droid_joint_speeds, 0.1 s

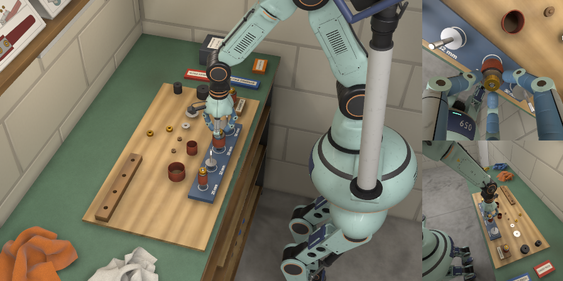R joints -11 16 123 -3 35 95, 376 76 111, -1 -1 -100, 14 -99 0, 34, tips 0 -25 146, 22 12 147, -22 13 147. Torso joints 287. Base. Camera 49 1290 1268, 20 -69 -69, -96 -28 0

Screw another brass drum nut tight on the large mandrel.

[-0.02, -0.01, 0.01, -0.06, -0.02, -2.02, 0.76, 0.000, 0.000, 0.000, 0.000, 0.000, 0.000, 0.000, 0.000, 0.000, 0.000, 0.000, 0.000, 0.00]
